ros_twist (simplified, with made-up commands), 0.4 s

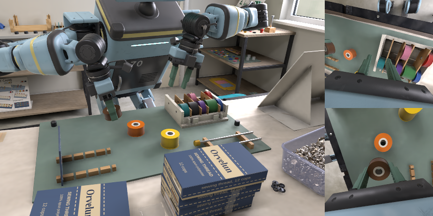R 434 -262 79, 4 22 -98, 99 -16 0, 55. L 423 -13 128, -4 -26 -97, 15 95 -26, 41. Base. Camera 1150 -496 454, -78 45 -44, 49 87 2

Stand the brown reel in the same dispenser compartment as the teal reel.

right_twist: {linear: {x: 0.000, y: 0.114, z: 0.053}, angular: {x: 0.74, y: -0.13, z: 0.00}}
right_gripper: {position: 0.048}
left_twist: {linear: {x: 0.031, y: -0.190, z: 0.071}, angular: {x: -0.69, y: 0.12, z: 0.00}}
left_gripper: {position: 0.041}
cmd_vel: {linear: {x: 0.000, y: 0.000}, angular: {z: 0.000}}
